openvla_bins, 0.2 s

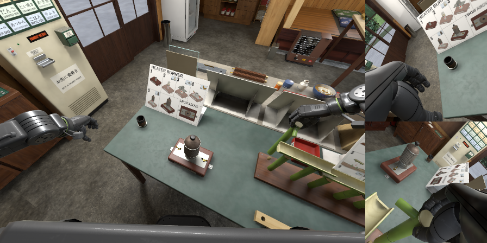R 469 17 590, 0 62 79, -93 -30 23, 19, tips 13 20 104, 18 53 105, 3 51 106, -11 46 102, -24 47 92. L -356 45 565, -1 60 80, -4 80 -60, 44, tips 12 -11 104, 18 -68 105, 3 -68 106, -11 -68 103, -23 -70 91. Base. Camera 768, 0 -60 -80

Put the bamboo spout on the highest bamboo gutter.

128 128 129 128 128 128 14 128 128 128 128 128 128 128 128 128 128 128 128 128 128 128 128 128 128 128 128 128 139 128 128 128 128 128 128 128 128 128 128 128 128 128 128 128 128 128 128
